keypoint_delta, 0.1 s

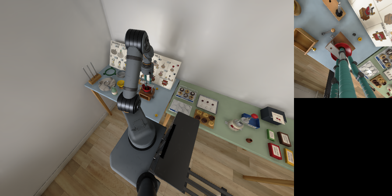R 3 668 626, 0 100 0, 48 0 88, 35. Camera 847, 0 83 56, 100 0 0

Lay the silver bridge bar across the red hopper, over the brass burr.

R500501501504500508496500492
